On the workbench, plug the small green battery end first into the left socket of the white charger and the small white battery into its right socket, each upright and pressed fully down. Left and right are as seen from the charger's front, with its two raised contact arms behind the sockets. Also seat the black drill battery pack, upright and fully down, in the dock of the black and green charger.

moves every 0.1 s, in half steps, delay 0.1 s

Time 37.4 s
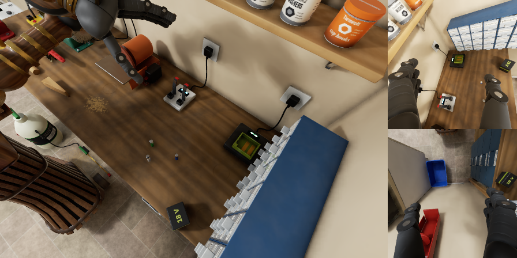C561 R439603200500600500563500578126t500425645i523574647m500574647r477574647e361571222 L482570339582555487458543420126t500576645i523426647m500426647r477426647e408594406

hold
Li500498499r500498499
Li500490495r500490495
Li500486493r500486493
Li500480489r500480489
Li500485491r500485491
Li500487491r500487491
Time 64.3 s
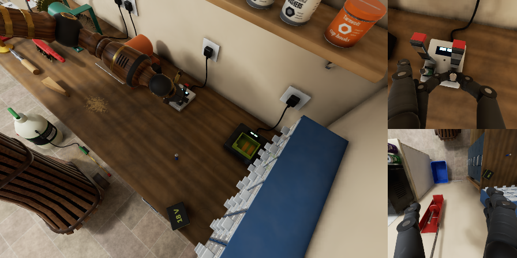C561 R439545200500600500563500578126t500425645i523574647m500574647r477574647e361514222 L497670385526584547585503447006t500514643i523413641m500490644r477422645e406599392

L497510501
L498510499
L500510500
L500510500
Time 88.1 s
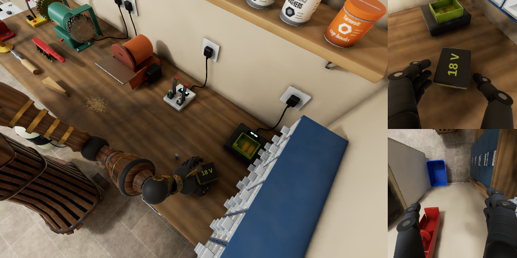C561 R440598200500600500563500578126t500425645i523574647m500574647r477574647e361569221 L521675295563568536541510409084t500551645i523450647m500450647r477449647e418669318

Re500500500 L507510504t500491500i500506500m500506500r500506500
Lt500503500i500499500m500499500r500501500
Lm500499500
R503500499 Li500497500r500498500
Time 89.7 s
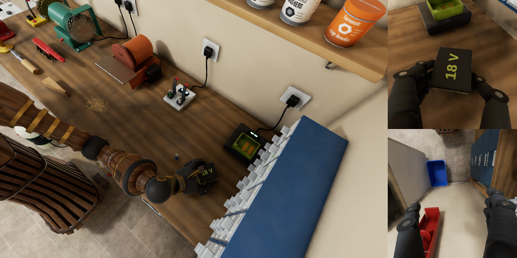C561 R439598200500600500563500578126t500425645i523574647m500574647r477574647e361569221 L522678295563568536541510409060t500540646i523462647m500462647r477462647e418669319

Lt500494499i500502500m500502500r500502500
Lt500479495i500507498m500507498r500507498
Lt500467490i500514497m500514497r500514497
L501486503t500466489i500517497m500517497r500517497
L504466505t500465488i500519496m500519496r500519496
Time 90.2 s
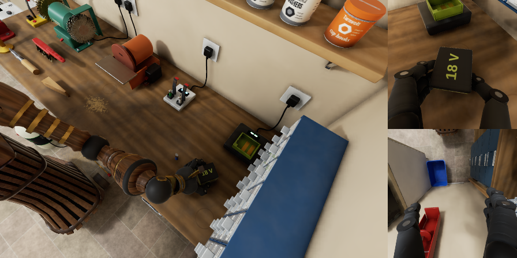C561 R439598200500600500563500578126t500425645i523574647m500574647r477574647e361569221 L522678295564568536541509409057t500538645i523464647m500464647r477464646e418669319

L516450516501510498500t500466489i500520496
L531448534501528498500
L546448552500542500500
L559448566500548500500
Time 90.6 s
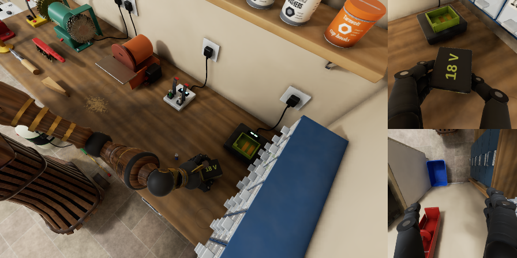C561 R439598200500600500563500578126t500425645i523574647m500574647r477574647e361569221 L526670299567568530532510406056t500538645i523464647m500464646r477464646e422666324

L565450572500552500500
L567456568500554500500
L569466565498556499500
L570476568498554499500
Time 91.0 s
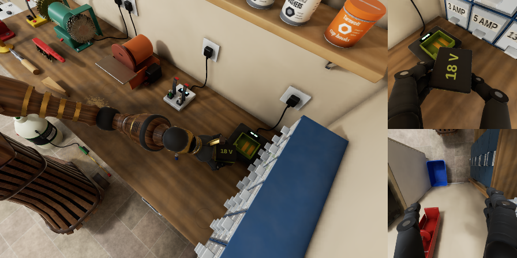C561 R439598201500600500563500578126t500425645i523574647m500574647r477574647e361569221 L540661313572569504495511401056t500538645i523464647m500464646r477464646e429656347

L565484567499550497500
L553490560499542497500
L546494552499536497500
R497496501 L543494541499530497500
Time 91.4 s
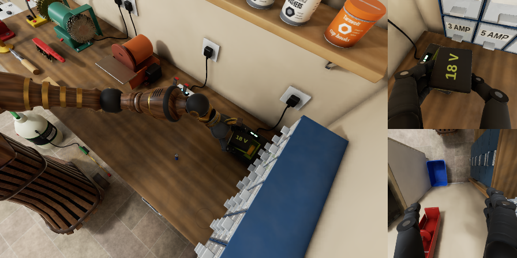C561 R439598200500600500563500577126t500425645i523574647m500574647r477574647e361568221 L554658325569569477460510409056t500538645i523464647m500464646r477464646e434644358

L542500524501522498500
R500502500e500502500 L537506507500514500500
L528506495500508500500
L517500491
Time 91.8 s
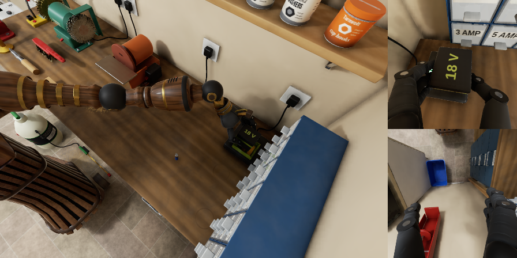C561 R439598200500600500563500578126t500425645i523574647m500574647r477574647e361570221 L563659331564568465444510418056t500538645i523464647m500464646r477464646e441631351

L506498490
R497498501 L501496494
R498498499 L500496496
hold
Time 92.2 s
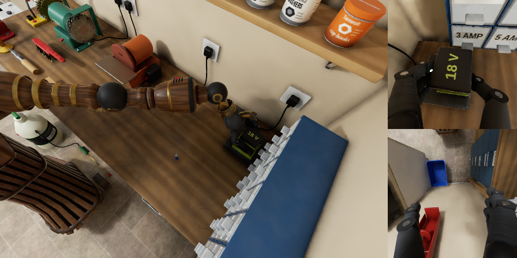C561 R439598200500600500563500578126t500425645i523574647m500574647r477574647e361569221 L566660329564568464443510418056t500538645i523464647m500464646r477464646e443625346

R498498499
Re496496500
hold
hold
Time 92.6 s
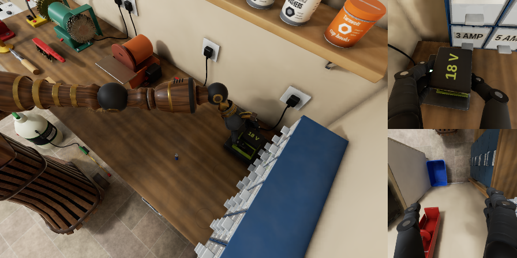C561 R439598200500600500563500578126t500425645i523574647m500574647r477574647e362570221 L566660329564568464443510418056t500538645i523464647m500464646r477464646e443625346

L500498500
L500502500500498500500
L500506500501496498500
L497506501501496498500
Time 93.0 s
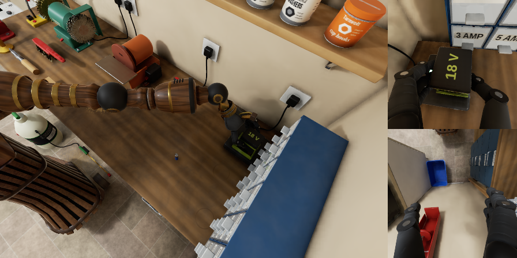C561 R439598200500600500563500578126t500425645i523574647m500574647r477574647e362570221 L566661329564568465444510418056t500538645i523464647m500464646r477464646e443624345

L497506501
L497506501498498499500
L498506499
L499506502
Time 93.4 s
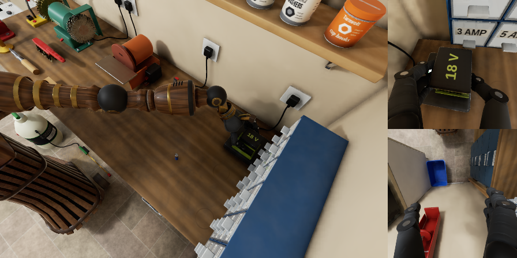C561 R439598200500600500563500578126t500425645i523574647m500574647r477574647e362570221 L566663329565568466446511417056t500538645i523464647m500464646r477464646e442627346

L498506499
Re494490503 L498506499
L497506501
L497506501
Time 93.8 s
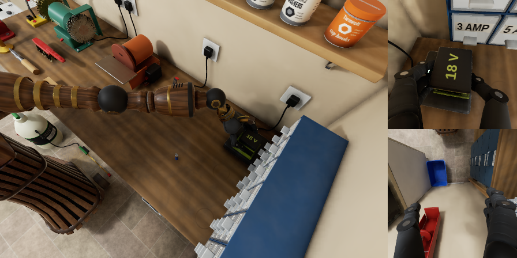C561 R439598200500600500563500578126t500425645i523574647m500574647r477574647e362570221 L566666329565568466446511417056t500538645i523464647m500464646r477464646e442628345

L497510501
L499514502
L500498500500500500500
L500498500499500502500
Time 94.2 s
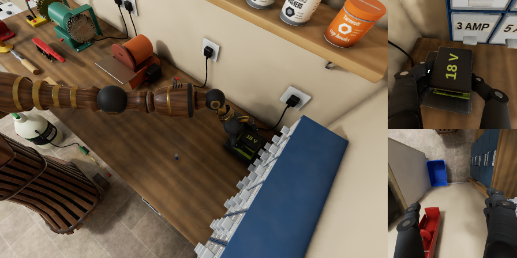C561 R439598200500600500563500578126t500425645i523574647m500574647r477574647e362570221 L566666329566567467446512417056t500538645i523464647m500464646r477464646e442628345

hold
R497496501 L497498501
R496498495 L498494496
hold
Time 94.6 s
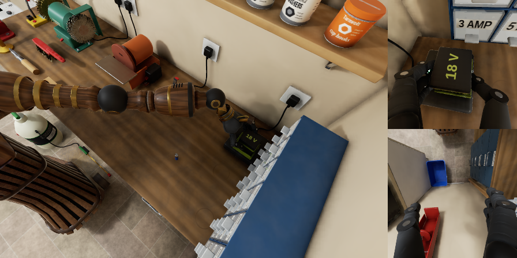C561 R439598201500600500563500578126t500425645i523574647m500574647r477574647e362570221 L566666330565568467446511417056t500538645i523464647m500464646r477464646e442627346

L500496496t500469491i500518496m500518496r500518497
L498496499t500486498i500508499m500508499r500508499
L497496501t500501500i500499500m500499500r500499500
Lt500502500i500498500m500498500r500498500
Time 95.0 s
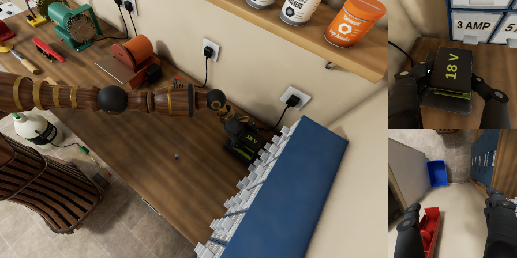C561 R439598200500600500563500578126t500425645i523574647m500574647r477574647e361569221 L566666329565568466446511417056t500538645i523464647m500464646r477463646e442627345

R499498502 L498496503t500502500i500497500m500497500r500497500
Lt500503500i500496500m500496500r500496500
R500500500 Lt500509500i500491500m500491500r500491500
Lt500510500
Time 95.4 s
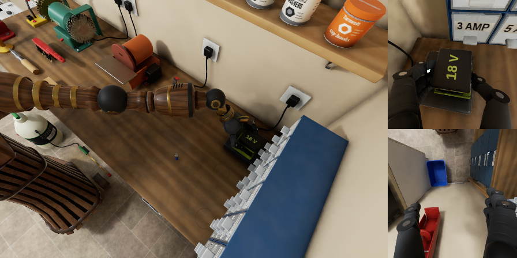C561 R439598200500600500563500578126t500425645i523574647m500574647r477574647e362569221 L566666329565568466446511417063t500542645i523461647m500461646r477461646e442627345

Lt500506500
hold
hold
L492484507
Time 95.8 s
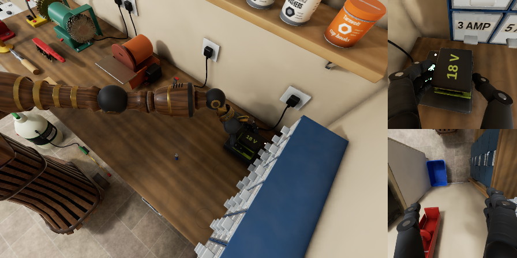C561 R439598200500600500563500578126t500425645i523574647m500574647r477574647e362570221 L566666329565568466446511417078t500549645i523453647m500453647r477453646e442628346

L480464514
L466448515
L456440512
R497498501 L447436504
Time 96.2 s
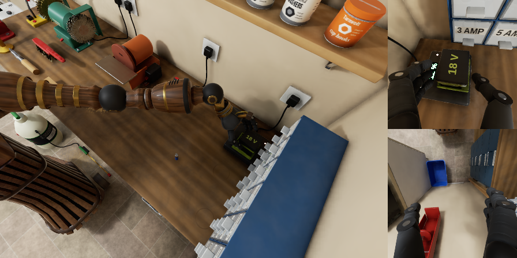C561 R439598200500600500563500578126t500425645i523574647m500574647r477574647e362571221 L562659331566568467446511417078t500549645i523453647m500453646r477453646e439633352

R500500500e494488506 L436434495
Re495490504 L428436498
L433452528
R497498501e502508497 L445472556
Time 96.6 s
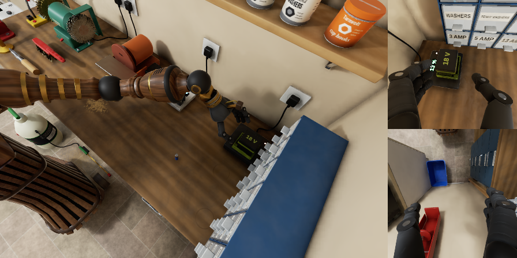C561 R439598200500600500563500578126t500425645i523574647m500574647r477574647e361569221 L549646331566568467446512416078t500549645i523453647m500453646r477453646e433637368

L465488561
L483496550
L495498529
hold
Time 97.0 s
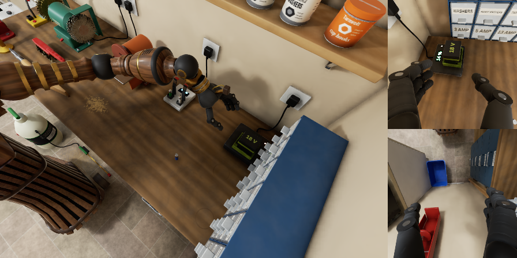C561 R439598201500600500563500578126t500425645i523574647m500574647r477574647e361569221 L541642343566568467446511417078t500549645i523453647m500453646r477453646e425629387

R501500498
hold
L499500502
hold
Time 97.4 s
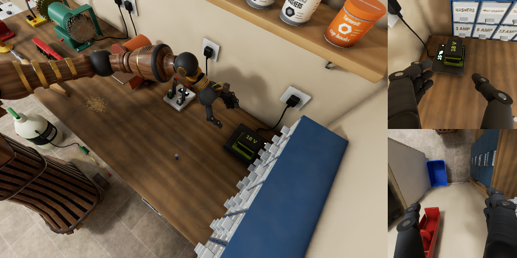C561 R439598200500600500563500578126t500425645i523574647m500574647r477574647e362570221 L541642344565568466446511417078t500549645i523453647m500453646r477453646e424627388

hold
hold
hold
hold
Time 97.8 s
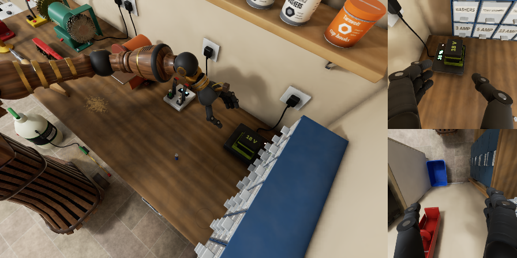C561 R439598200500600500563500578126t500425645i523574647m500574647r477574647e362570221 L541642344565568466446511417078t500549645i523453647m500453646r477453646e424627388

hold
hold
hold
hold
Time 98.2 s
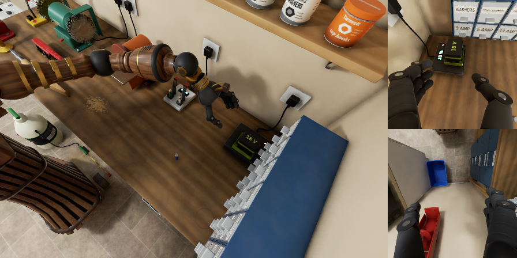C561 R439598200500600500563500578126t500425645i523574647m500574647r477574647e362570221 L541642344565568466446511417078t500549645i523453647m500453646r477453646e424627388

hold
hold
hold
hold
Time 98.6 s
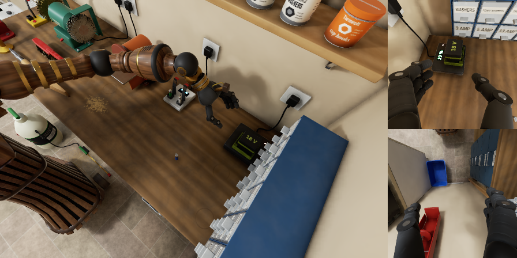C561 R439598200500600500563500578126t500425645i523574647m500574647r477574647e362570221 L541642344565568466446511417078t500549645i523453647m500453646r477453646e424627388

hold
hold
hold
hold
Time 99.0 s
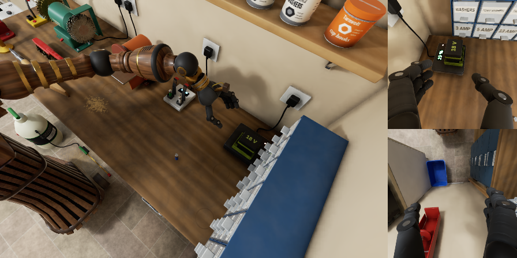C561 R439598200500600500563500578126t500425645i523574647m500574647r477574647e362570221 L541642344565568466446511417078t500549645i523453647m500453646r477453646e424627388

done
